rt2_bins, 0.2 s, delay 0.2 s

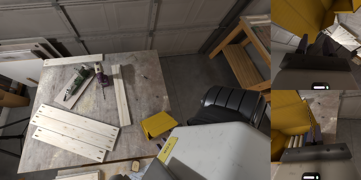R 26 -271 982, 88 -45 -16, -45 -89 1, 3. L 25 -89 1089, 86 -29 -43, 3 85 -53, 46. Base. Head -52 69. Camera 194 -44 1817, 22 -29 -93, -79 -62 0

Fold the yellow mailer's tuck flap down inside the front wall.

0 128 128 128 128 128 128 243 131 118 142 111 147 140 131 128 128 128 128 128
